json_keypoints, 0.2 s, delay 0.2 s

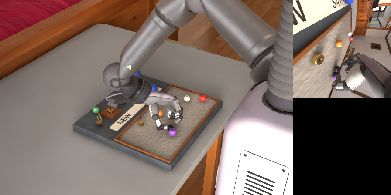R 354 -227 38, -64 20 -75, -30 -95 0, 16, tips 14 20 90, 14 59 91, 6 37 63, -9 34 55. Base. Camera -45 527 713, 44 -70 -57, -84 -54 1
{"arm": {"points": [430.0, -251.4, 127.7, 359.1, -210.2, 38.3, 348.4, -244.4, 38.2], "thumb": [13.8, 19.6, 90.3], "index": [14.0, 59.4, 91.2], "middle": [5.6, 36.8, 62.5], "ring": [-8.6, 34.1, 55.5]}, "base": [0.0, 0.0, 0.000]}

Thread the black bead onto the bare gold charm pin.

{"arm": {"points": [431.4, -251.6, 113.7, 359.5, -209.7, 25.4, 348.7, -244.1, 25.3], "thumb": [13.8, 19.6, 90.2], "index": [14.5, 59.8, 91.9], "middle": [5.7, 36.8, 62.6], "ring": [-8.6, 34.1, 55.6]}}
